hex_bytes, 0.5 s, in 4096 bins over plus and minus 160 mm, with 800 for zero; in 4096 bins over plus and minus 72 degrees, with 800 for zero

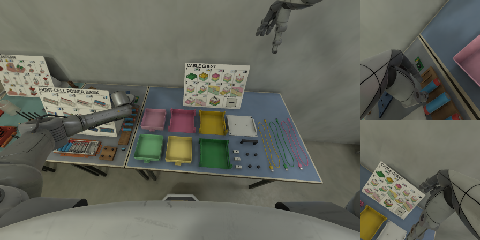R 301 232 497, 0 100 0, 1 0 100, 104, tips 9 -10 133, 25 112 135, 7 113 135, -11 113 131. L -337 735 611, -21 98 1, -7 0 -100, 13, tips 15 -30 134, 16 -71 135, 7 -47 80, -11 -44 72. Base. Camera 789, 0 82 57, 100 0 0

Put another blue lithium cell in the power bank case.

8008008008008008000008008008008008008008008008008008008008367FE911800800800E0E800800800800800800800800800800800800800800800
